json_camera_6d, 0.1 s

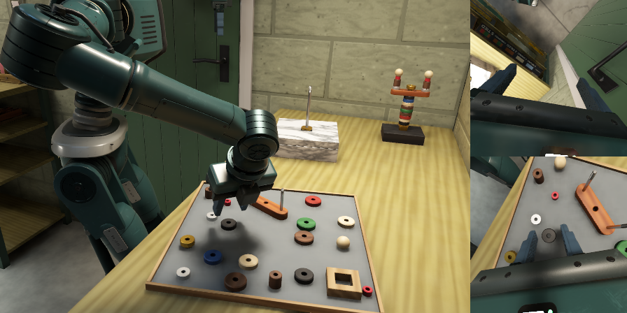R -9 95 737, -20 61 77, 92 -15 36, 43. L -57 -437 1330, -1 92 40, -12 -40 91, 110. Base. Camera 436, 1 -92 -40
{"right": {"position": [-0.009, 0.095, 0.737], "rotation": [-0.331, -0.779, 0.533, 0.922, -0.147, 0.358], "gripper": 0.043}, "left": {"position": [-0.057, -0.437, 1.330], "rotation": [-0.993, 0.037, -0.114, -0.119, -0.397, 0.910], "gripper": 0.110}, "base": [0.000, 0.000, 0.000]}

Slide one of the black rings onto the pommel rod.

{"right": {"position": [-0.011, 0.110, 0.738], "rotation": [-0.336, -0.778, 0.530, 0.919, -0.149, 0.364], "gripper": 0.043}, "left": {"position": [-0.057, -0.437, 1.330], "rotation": [-0.993, 0.036, -0.114, -0.119, -0.397, 0.910], "gripper": 0.110}, "base": [0.000, 0.000, 0.000]}
